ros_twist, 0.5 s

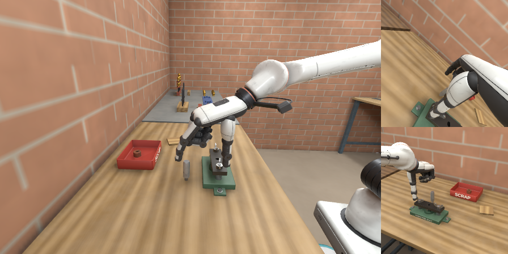R 631 90 958, 21 5 -98, 93 31 22, 88, tips 21 -13 176, 21 132 178, 9 62 105, -14 57 94, -30 55 85. Base. Camera 592 551 1223, 15 -93 -35, -99 -16 2

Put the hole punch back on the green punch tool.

twist: {linear: {x: 0.043, y: -0.029, z: 0.015}, angular: {x: -0.34, y: -0.04, z: 0.34}}
gripper: {position: 0.081}
thumb: {thumb_x: 0.000, thumb_y: 0.000, thumb_z: 0.000}
index: {index_x: 0.000, index_y: -0.037, index_z: -0.009}
middle: {middle_x: 0.000, middle_y: 0.000, middle_z: 0.000}
ring: {ring_x: 0.000, ring_y: 0.000, ring_z: 0.000}
little: {little_x: 0.000, little_y: 0.000, little_z: 0.000}
cmd_vel: {linear: {x: 0.000, y: 0.000}, angular: {z: 0.000}}
